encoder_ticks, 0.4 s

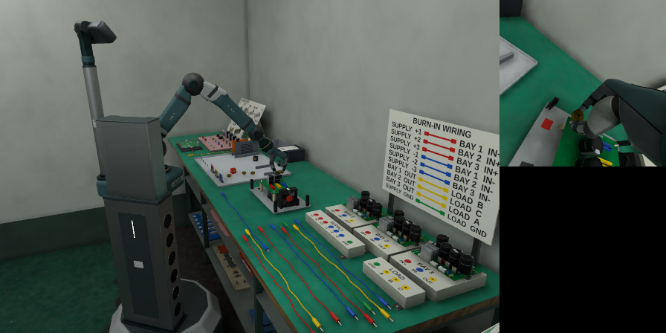R joints 62 30 108 6 0, 343 -510 899, 1 0 -100, 46 -89 0, 10, tips 15 29 124, 15 64 125, 7 45 63. Torso joints 581. Base. Camera -1328 -916 1527, 90 30 -33, 31 -95 -3
2759,2384,3273,2111,2052,10,15,29,124,15,64,125,7,45,63,581,0,0,2048

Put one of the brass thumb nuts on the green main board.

2764,2386,3271,2109,2048,0,17,37,122,16,57,123,7,45,63,581,0,0,2048
